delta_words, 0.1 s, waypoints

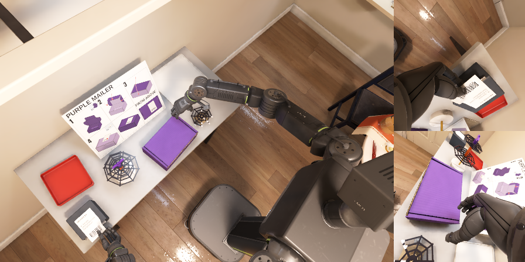R 96 1039 468, 19 98 9, -88 21 -42, 62, tips 12 2 104, 18 76 106, 3 76 105, -11 77 103, -23 77 91. L -233 1119 -57, -70 17 69, -12 -98 12, 0, tips 13 -33 105, 17 -44 106, 3 -43 106, -10 -42 102, -23 -44 92. Base. Camera 1194, 14 93 34, 99 -15 0

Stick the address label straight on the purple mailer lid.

R right 0 tipaway 0 close 1t500500500i500500500m500500500r500500500l500501500 L right 0t500495498i500501498m501503498r500504500l500503500 B500500500
